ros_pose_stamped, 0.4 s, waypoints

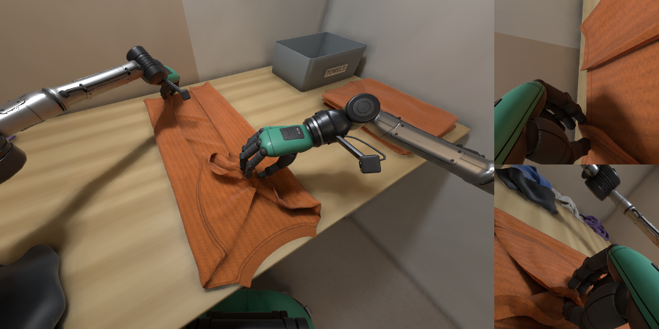R 430 -22 42, -5 44 -90, -14 89 44, 20, tips 15 31 124, 21 64 126, 4 67 126, -13 66 123, -29 69 110. L 805 300 29, 29 51 -81, -93 34 -12, 19, tips 15 -32 124, 23 -66 126, 4 -66 125, -13 -69 123, -28 -68 110. Base. Head 0 34. Camera 213 0 347, 62 0 -78, 0 -100 0
right_pose: {position: {x: 0.4303, y: -0.0216, z: 0.0423}, orientation: {x: 0.073, y: -0.972, z: -0.225, w: 0.011}}
right_gripper: {position: 0.0197}
right_thumb: {thumb_x: 0.0151, thumb_y: 0.0312, thumb_z: 0.1239}
right_index: {index_x: 0.0210, index_y: 0.0645, index_z: 0.1256}
right_middle: {middle_x: 0.0037, middle_y: 0.0673, middle_z: 0.1263}
right_ring: {ring_x: -0.0132, ring_y: 0.0659, ring_z: 0.1228}
right_little: {little_x: -0.0289, little_y: 0.0693, little_z: 0.1100}
left_pose: {position: {x: 0.8050, y: 0.3000, z: 0.0287}, orientation: {x: -0.560, y: 0.768, z: 0.128, w: 0.283}}
left_gripper: {position: 0.0188}
left_thumb: {thumb_x: 0.0150, thumb_y: -0.0322, thumb_z: 0.1240}
left_index: {index_x: 0.0226, index_y: -0.0656, index_z: 0.1263}
left_middle: {middle_x: 0.0037, middle_y: -0.0663, middle_z: 0.1255}
left_ring: {ring_x: -0.0134, ring_y: -0.0686, ring_z: 0.1232}
left_little: {little_x: -0.0283, little_y: -0.0679, little_z: 0.1104}
base: {forward: 0.0000, left: 0.0000, turn_left: 0.000}
head: {pan: 0.000, tilt: 0.602}

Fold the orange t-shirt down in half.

right_pose: {position: {x: 0.4377, y: -0.0432, z: 0.0451}, orientation: {x: 0.073, y: -0.972, z: -0.225, w: 0.011}}
right_gripper: {position: 0.0367}
right_thumb: {thumb_x: 0.0153, thumb_y: 0.0212, thumb_z: 0.1243}
right_index: {index_x: 0.0209, index_y: 0.0721, index_z: 0.1253}
right_middle: {middle_x: 0.0039, middle_y: 0.0721, middle_z: 0.1252}
right_ring: {ring_x: -0.0122, ring_y: 0.0729, ring_z: 0.1218}
right_little: {little_x: -0.0279, little_y: 0.0753, little_z: 0.1090}
left_pose: {position: {x: 0.8177, y: 0.2841, z: 0.0334}, orientation: {x: -0.560, y: 0.768, z: 0.128, w: 0.283}}
left_gripper: {position: 0.0366}
left_thumb: {thumb_x: 0.0152, thumb_y: -0.0210, thumb_z: 0.1246}
left_index: {index_x: 0.0209, index_y: -0.0722, index_z: 0.1251}
left_middle: {middle_x: 0.0040, middle_y: -0.0723, middle_z: 0.1251}
left_ring: {ring_x: -0.0124, ring_y: -0.0726, ring_z: 0.1212}
left_little: {little_x: -0.0273, little_y: -0.0749, little_z: 0.1094}
base: {forward: 0.0000, left: 0.0002, turn_left: 0.000}
head: {pan: 0.003, tilt: 0.601}
